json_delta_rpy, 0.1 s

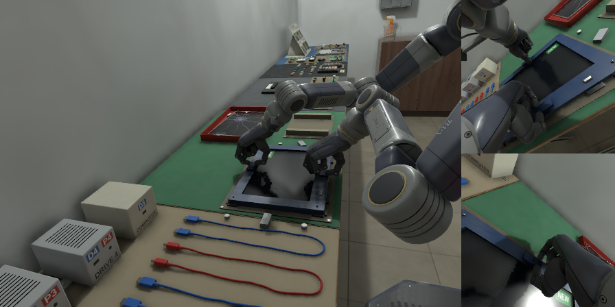R 607 -16 14, 0 0 -100, 100 0 0, 4, tips 18 33 106, 18 60 108, 6 45 63, -10 42 56, -22 42 51. L 404 16 15, 0 0 -100, -100 0 0, 4, tips 18 -33 107, 19 -59 108, 6 -45 63, -10 -42 56, -22 -41 51. Base. Camera 357 760 444, 34 -84 -42, -94 -33 -10

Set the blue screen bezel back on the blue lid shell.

{"right": {"grip": 0.00, "thumb": {"thumb_x": -1.0, "thumb_y": -4.0, "thumb_z": 2.3}, "index": {"index_x": -0.7, "index_y": 3.0, "index_z": 2.9}}, "left": {"grip": 0.00, "thumb": {"thumb_x": -0.8, "thumb_y": 2.8, "thumb_z": 1.9}, "index": {"index_x": -1.0, "index_y": -3.4, "index_z": 2.9}, "ring": {"ring_x": 0.5, "ring_y": -1.5, "ring_z": -0.5}}}
